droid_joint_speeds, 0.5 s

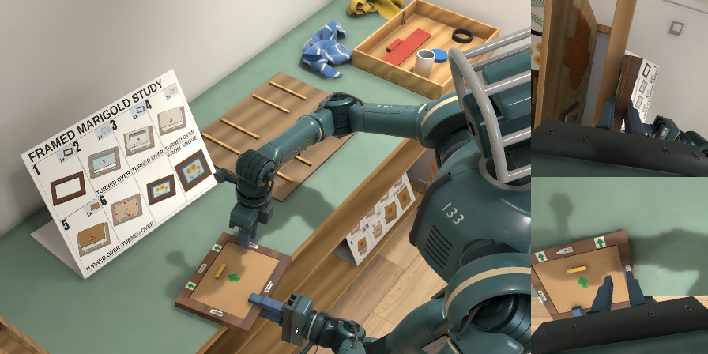R joints 62 37 -67 100 -114 98 78, 469 -166 860, 4 -2 -100, -37 -93 0, 24. L joints 39 23 -100 99 -60 -67 19, 444 -28 810, 92 -38 -2, 2 0 100, 17. Torso joints 371. Base. Camera 424 964 2073, 1 -74 -67, -100 -5 4

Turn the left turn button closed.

[-0.09, 0.05, -0.02, -0.06, 0.01, -0.09, -0.09, 0.98, 0.00, 0.00, 0.00, 0.00, 0.00, 0.00, 0.00, 1.00, 0.000, 0.000, 0.000, 0.000]
